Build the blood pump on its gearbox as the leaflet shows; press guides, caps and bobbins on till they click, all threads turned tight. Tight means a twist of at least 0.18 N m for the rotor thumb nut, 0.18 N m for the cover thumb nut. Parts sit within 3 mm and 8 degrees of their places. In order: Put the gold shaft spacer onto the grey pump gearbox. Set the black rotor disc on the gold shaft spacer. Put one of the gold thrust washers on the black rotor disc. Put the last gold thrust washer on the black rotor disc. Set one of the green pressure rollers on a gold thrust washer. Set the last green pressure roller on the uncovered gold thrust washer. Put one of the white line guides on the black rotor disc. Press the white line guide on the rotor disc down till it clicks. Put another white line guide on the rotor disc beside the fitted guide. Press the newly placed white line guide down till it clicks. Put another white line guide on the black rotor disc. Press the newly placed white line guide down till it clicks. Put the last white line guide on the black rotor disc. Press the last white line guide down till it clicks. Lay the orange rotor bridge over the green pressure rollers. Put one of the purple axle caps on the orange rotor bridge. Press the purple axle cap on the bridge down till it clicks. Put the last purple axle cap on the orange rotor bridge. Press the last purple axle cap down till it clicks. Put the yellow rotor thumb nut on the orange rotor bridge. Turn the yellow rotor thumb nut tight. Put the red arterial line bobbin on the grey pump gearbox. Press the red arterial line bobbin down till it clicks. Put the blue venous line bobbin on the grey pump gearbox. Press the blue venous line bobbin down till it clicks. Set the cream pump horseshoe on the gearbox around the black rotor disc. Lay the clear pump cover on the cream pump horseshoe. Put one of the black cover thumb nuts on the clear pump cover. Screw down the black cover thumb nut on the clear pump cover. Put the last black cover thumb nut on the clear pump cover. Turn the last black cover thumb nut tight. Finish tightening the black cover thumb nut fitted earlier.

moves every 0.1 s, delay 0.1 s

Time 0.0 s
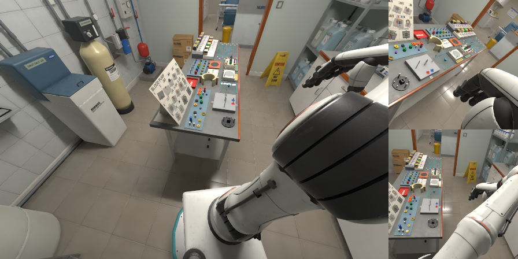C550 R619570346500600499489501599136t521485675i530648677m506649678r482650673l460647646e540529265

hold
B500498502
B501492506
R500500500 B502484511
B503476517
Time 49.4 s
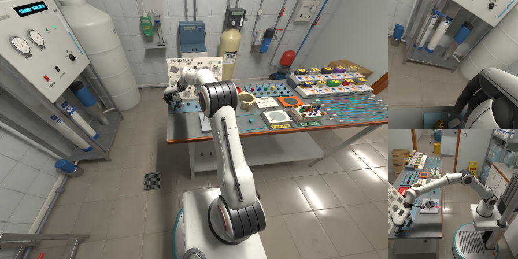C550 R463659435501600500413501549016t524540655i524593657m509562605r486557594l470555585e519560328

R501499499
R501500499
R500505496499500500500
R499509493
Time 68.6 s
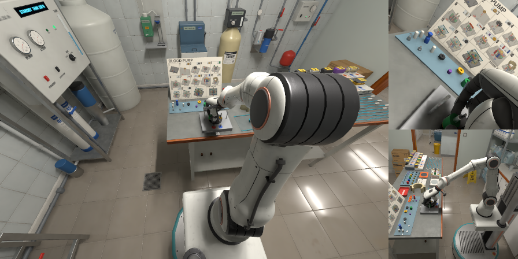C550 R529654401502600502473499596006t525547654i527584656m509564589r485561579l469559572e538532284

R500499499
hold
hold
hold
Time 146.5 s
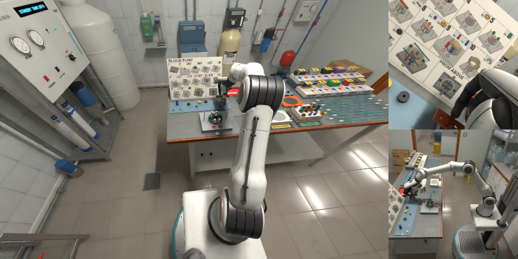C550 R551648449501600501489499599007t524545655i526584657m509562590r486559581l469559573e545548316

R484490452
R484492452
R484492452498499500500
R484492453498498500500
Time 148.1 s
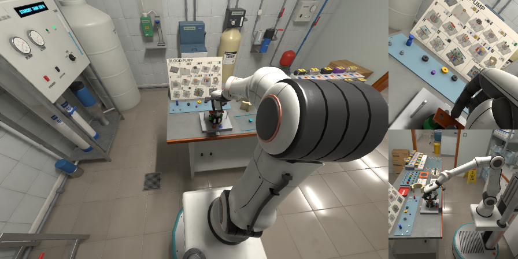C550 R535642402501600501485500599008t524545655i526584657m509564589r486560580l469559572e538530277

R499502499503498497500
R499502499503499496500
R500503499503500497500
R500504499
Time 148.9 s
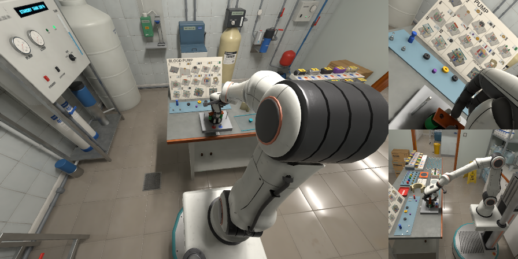C550 R535645402507600505483496598008t524545655i526584657m509564589r486560580l469559572e537530277

R501504499
R500504500
R500504500
R500504499
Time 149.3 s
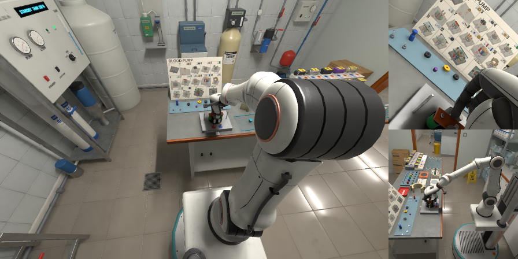C550 R535647402506600505483496598008t525545655i526584657m509564589r486560580l469559572e538530278

R500503499
hold
hold
hold
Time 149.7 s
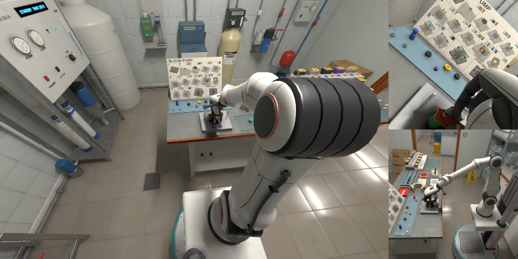C550 R535648402507600506483496598008t525545655i526584657m509564589r486560580l469559572e538530279

hold
hold
R500499499t501505499
Rt500502499i500498499
R500498500t500499500i500501500
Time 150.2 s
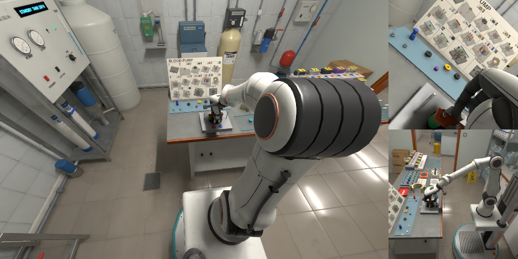C550 R535648402507600505483496598008t524545655i526584657m509564589r486560580l469559572e537530278

hold
Rt500498500i500502500
R501499499t500495500i499507500m500499505r500499502l501498503
Rt500495500i499508500m500499508r500499505l500498505
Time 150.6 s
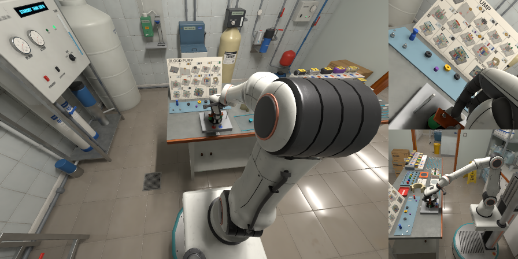C550 R535648402507600505483496598011t524543655i525587657m509564590r486560580l469559573e538530278

Rt500497500m500499508r500496507l501496506
Rm499500509r500498508l501498507
Rm499499508r500500506l500500505
R500497500t500504500i500497500m500499507r500500507l500500506
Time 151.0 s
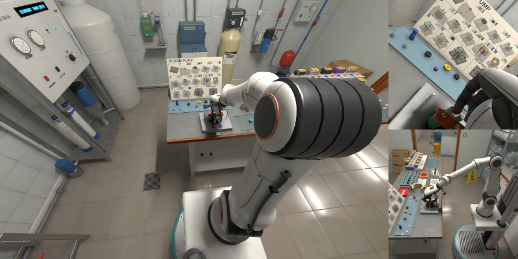C550 R535648402507600505483496598017t524540655i525593657m509562602r486557589l470556581e538530278

R501486502t500505499i500497499m500500503r500500504l501500503
R503477505500498500500t500503500m500500502r500499503l501499503
R505483510499494500500i500498499m500501500l501500500
R507496515498489501500t500502499i500496499m500500497r500500497l500501497
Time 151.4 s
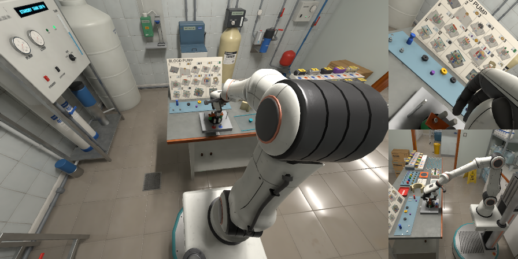C550 R536641405507600505479496598011t524544655i525590656m509562605r486557594l470555585e538530278

R509504520499485501500t500498500i500499500m500500501r499500500l500501500
R511506524499483501500t500501499i500498499m500499500r500500499l501500500
R513507527499482501500t500499501i500501501m500500502r500500502l500500502
R514507529499482501500
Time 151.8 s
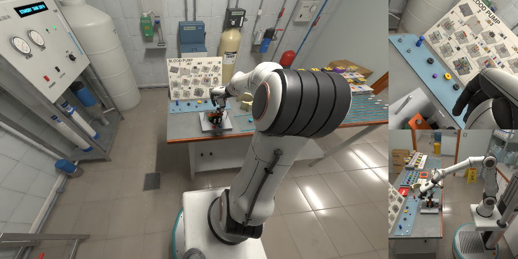C550 R540644415505600504455499589010t524544654i525589656m509561604r486557593l470556584e542534293

R514507529499482501500m500501501l500500501
R513507529499482501500
R513507529499482502500
R513507529499482501500
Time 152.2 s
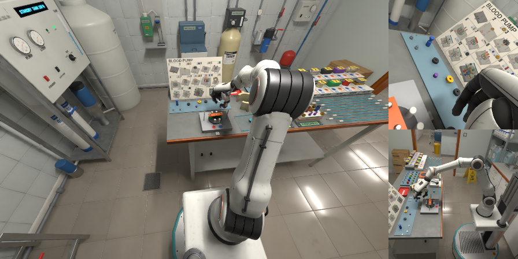C550 R546647428503600502431500573011t524543655i525590657m509562605r486557594l470556585e548545312

R513507527499482501500
R512506526499483501500
R511507525499484501500
R509509520499486501500
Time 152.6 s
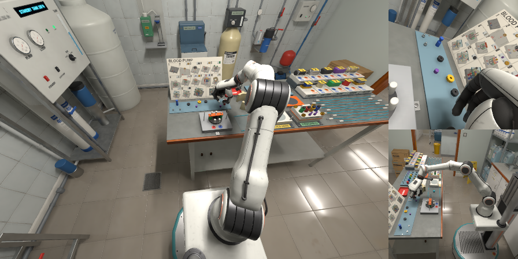C550 R551651440501600500414501551011t524543655i525590657m509562605r486557594l470556585e555563330

R507512515500489501500
R504515509500494500500
R502516505
R500509502
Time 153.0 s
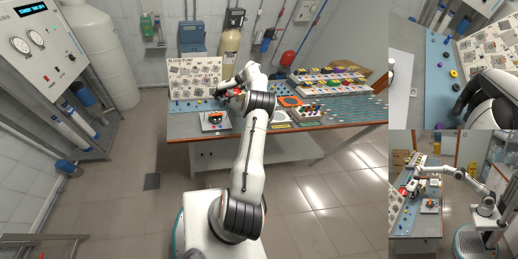C550 R553658445501600499409501541011t524543655i525590657m509562605r486557594l470556585e558576338

R500502500
hold
hold
R498504496501501501500
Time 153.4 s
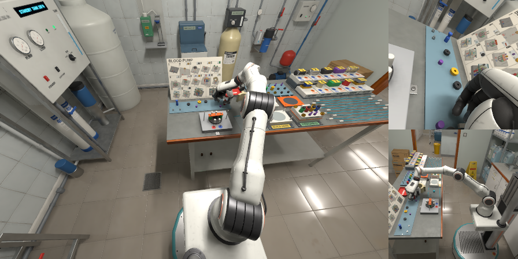C550 R553659445501600499409501541011t524543655i525590657m509562605r486557594l470556585e558576338

R497509493
R498510493
R498509495
R499507498
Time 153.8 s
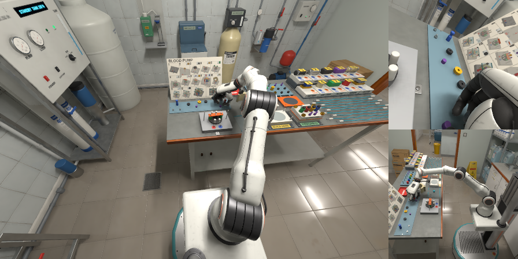C550 R552663443500600500409500542011t524543655i525590657m509562605r486557594l470556585e557574337

R499506499
hold
hold
hold
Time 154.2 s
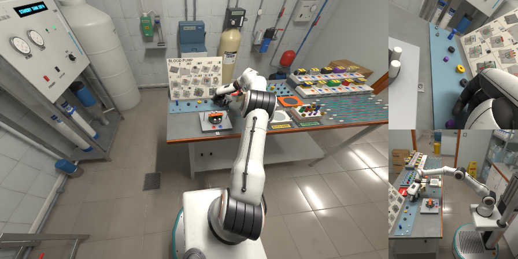C550 R552665443500600500409500542011t524543655i525590657m509562605r486557594l470556585e557574337

hold
Rt500503500i500497500
Rt500506500i500495500
Rt500505500i501494500
Rt500504500i501494500
Ri501494500
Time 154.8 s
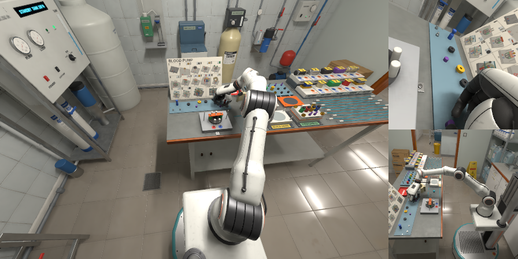C550 R552665443500600500409500542003t525549655i526584657m509562605r486557594l470556585e557574337

Rt500502500i500494500
Rt500503500i500494500
Rt500504500i501494500
Rt500500499i500498499
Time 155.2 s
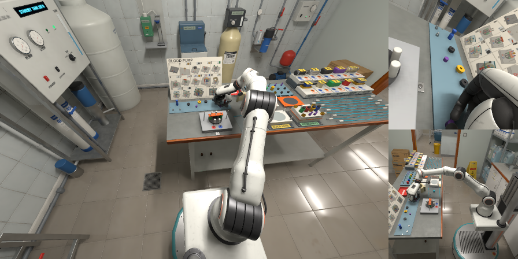C550 R552665443500600500409500542000t524550656i526579658m509562605r486557594l470556585e557574337

Rt501503497i501496497m500500498r500500498l501500498
Rt501505497i501496496m500499495r500500496l501500496
Rr500500496
Rt501507498i501495498m500500495r500500496l501501496
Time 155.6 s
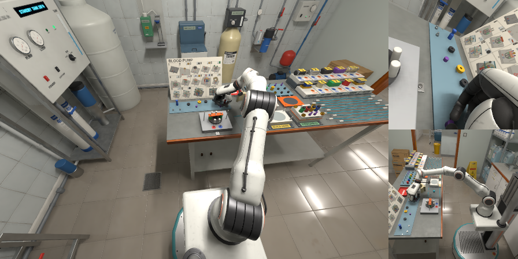C550 R552665443500600500409500542000t524550655i526578657m509561601r486557590l470556581e557574337

Rm500500495r500500496l501501496
R500499499t500506498r500500496
R500497499m500500496r500501496l500501497
R499488497m500500496r500501496l500501497
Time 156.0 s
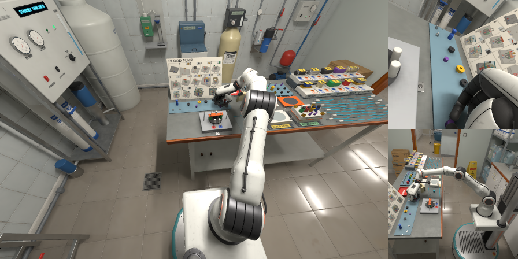C550 R552665443500600500409500542000t524550655i526579658m509561596r486557586l470557578e557574337

R497478494
R490473482t501506497m500500496r499501496l500501497
R483475470t501504498i500496498m500501497r499502498
R479477463m500502500r499502499l500501500
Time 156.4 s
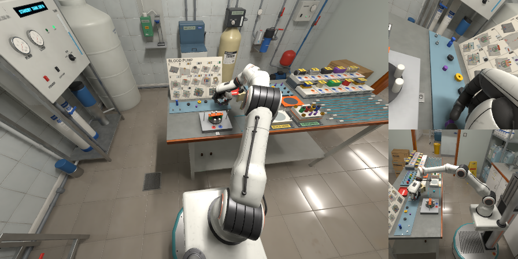C550 R548654436500600500409500542000t524550655i526579658m509562591r486558581l469559574e555562329

R478481461m500501502r500502501l500500501
R477482460t501505497i501495497
R477482460m500501500r500501500
R478482460499500500500t501506497i501494497m500501498r500501499l501500499
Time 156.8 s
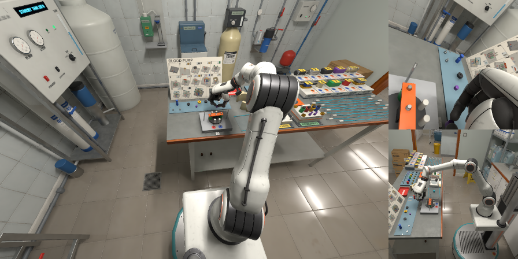C550 R538646419500600501409500542000t524550655i526579657m509563592r486560582l469559575e549546314

R479483461r499501498
R481484465m500500498l500501498
R483487469r499501498
R488496479
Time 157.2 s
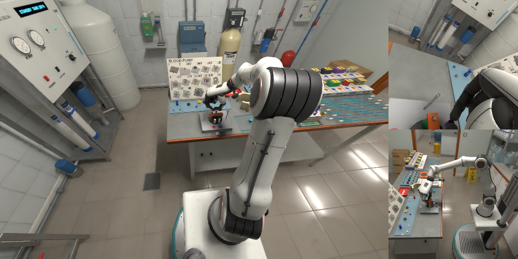C550 R530640404501600501410500543000t524550655i526579658m509564590r485561580l469559573e544537299

R493505488
hold
R500501498
hold
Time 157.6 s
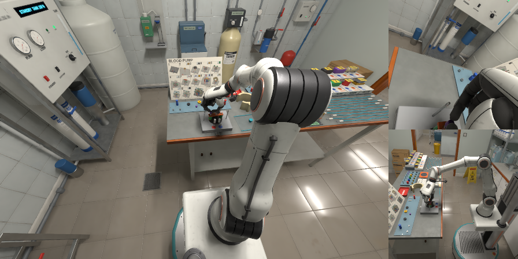C550 R528641401500600500409500543000t524550655i526579658m509564590r485561580l468560573e543536297

hold
R500500499
R500502499
R500503500501500500500
R500504500
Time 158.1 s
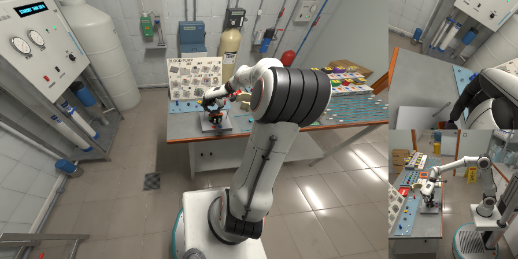C550 R528642401500600500409500542000t524550655i526579658m509564590r485561580l468560573e543536297

R500504499501500500500
R500503499
R501503499
R501504499
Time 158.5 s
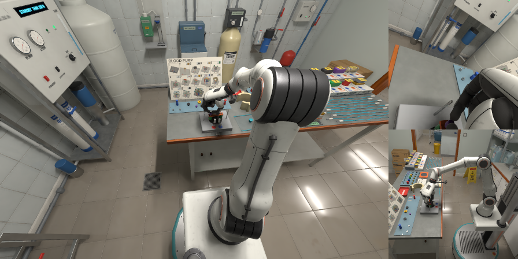C550 R528644401500600501409500542000t524550655i526579658m509564590r485561580l468560573e543537298

R500504499
R500503499
R500504499
R500499499
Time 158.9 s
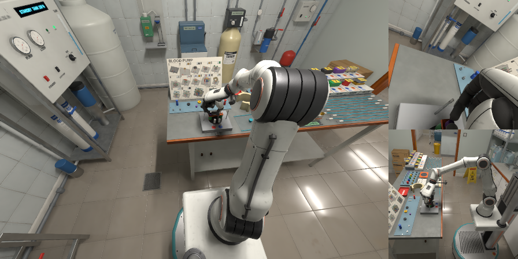C550 R528645401500600501410500543000t524550655i526579657m509564590r485561580l468560573e543537298

hold
hold
hold
hold
hold
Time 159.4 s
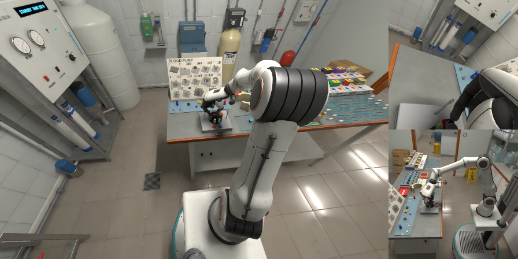C550 R528645401500600501409500542000t524550655i526578657m509564590r485561580l468560572e543537298

Rt501504498i500497498
R500498499t500501500i500499500
Rt500499500i500501500
R501498499t500498500i500502500
R501497498t500497500i500503500
R502495498t500496500i499507500m500499506r500497504l501497503
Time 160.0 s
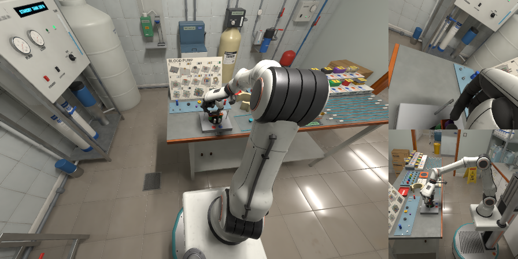C550 R528644401500600501409500542003t524548655i526580657m509564590r485561580l468560572e543537298

R501496498t500499499i499506499m500498510r501496505l500498504
Rm500498511r500497510l501497508
Rt500502500m500500504r500499507l501499505
Rm500500503r500499505
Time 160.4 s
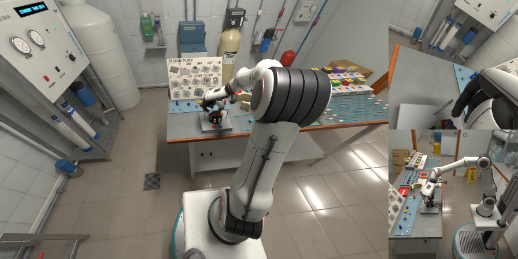C550 R528644401500600501409500542006t524547654i525586657m509561600r486557587l469556579e543536297

Rt500504500i500497500m499501505r500500505l501499505
Rt500505500i500495500
hold
Rt501503500i501495500
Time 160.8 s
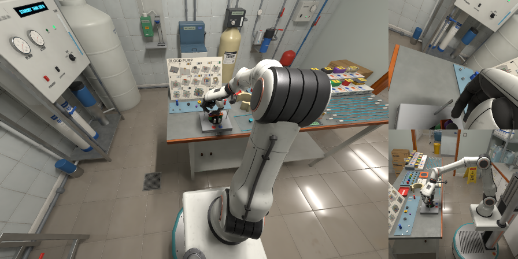C550 R528644401500600501409500542000t524551655i525584657m509562605r486557593l470555584e543536297

Rt500503500i501495500m500500501
Rt500503500i501495500
Rt500503500i500494500
R500500499t500504500i500495500
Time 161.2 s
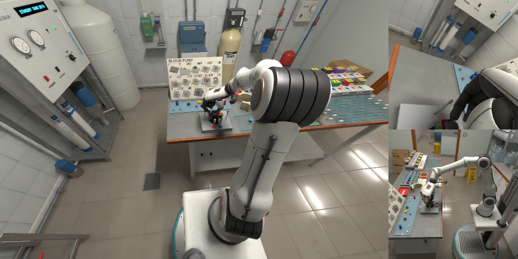C550 R528644401500600501409500542000t524555655i526578657m509562605r486557594l470555585e543536297

R500503498t500504500
R500505497t500500499i500498499
R501507497t501506496i502493496m500500498r500500498l500501499
R501509497t501508495i502490495m500499495r500500496l501501496
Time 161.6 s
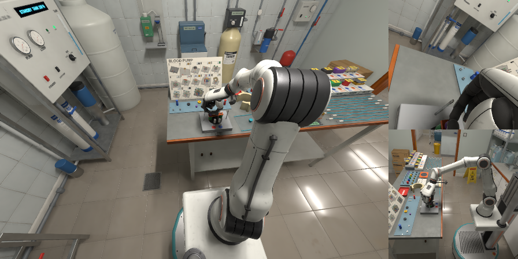C550 R528644400500600502410499543000t524557654i526575656m509561605r486557594l470555585e543536298

R501510496t502517492i503483491r500500496
R500512495t504524486i505477485m500500495r500500496l501501496
R500514496t504524487m500500495r500500496l501501496
R500514496i504478487r500501496
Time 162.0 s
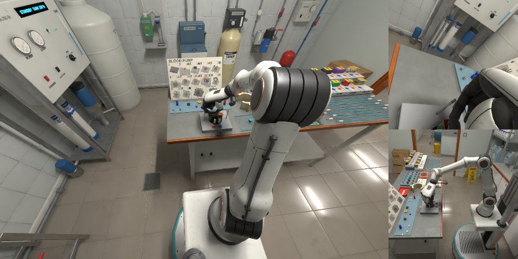C550 R528646400500600502410499543000t523558652i527573654m509561598r486557588l470557579e543536298

R500515496m500500496r500501496l500501497
R500516496m500500496r500501496l500501497
Rm500500496r500501496l500501497
R500516496t505523488m500501496r500501496l500501497
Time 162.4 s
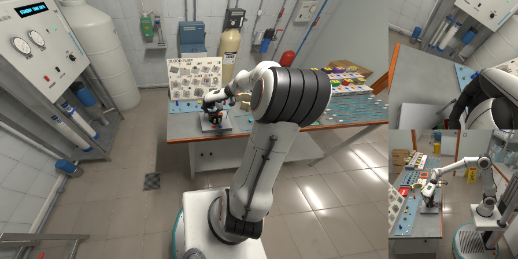C550 R528646400500600503410499543000t523558652i527572654m509561593r486558583l470558575e543536298

R500517496m500501497l500501497
Rm500502498r499502498
Rm500502498r499502498
hold
Rr500502499
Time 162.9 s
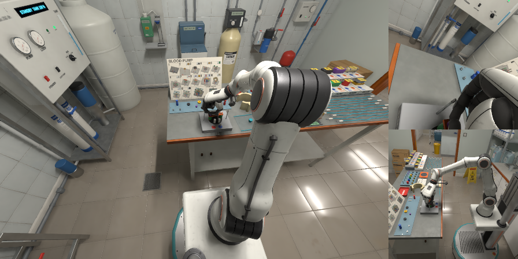C550 R528646400500600503410499543000t523558652i527572653m509564589r486560580l469559572e543536298

R500500500500500500500i504479488
R501500500499500500500t504515493i502487493m500500503r500499502l501499502
R501502499t502499498i499504499m500499506r500498505l501499505
R501501498t501487502i497515502m500496513r500495510l502496509
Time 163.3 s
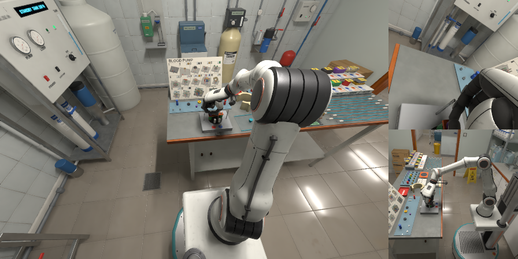C550 R528645400500600502410500543000t524558653i528573654m509564592r486560582l469558574e543536297

R501499498t501486503i498516503m500497512r500498511l501497509
Rt500488503i498513503m500498506r500499508
Rt500493502m500500503r500500503
Rt500499500i499501500m500502503r500500502l500500502
